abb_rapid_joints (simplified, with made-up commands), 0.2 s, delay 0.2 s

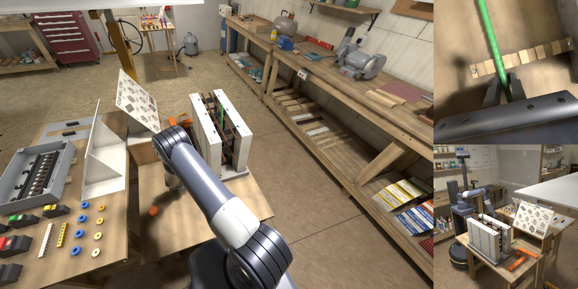R joints -21 79 77 -63 19 81, 565 130 19, 34 -18 -93, -4 -98 17, 21. Torso joints 574. Base. Head -20 47. Camera 17 127 920, 64 -24 -73, -35 -94 0
MoveAbsJ [-21.4,79.4,76.7,-63.0,18.7,81.4], v10, fine, tool0;
g_MoveTo 21.1;
Set_torso [574.3];
Set_base [0.0,0.0,0.0];
Set_head [-20.4,46.9];

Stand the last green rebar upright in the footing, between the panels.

MoveAbsJ [-21.6,79.7,76.5,-64.1,19.0,82.5], v30, fine, tool0;
g_MoveTo 12.1;
Set_base [0.1,0.1,0.0];
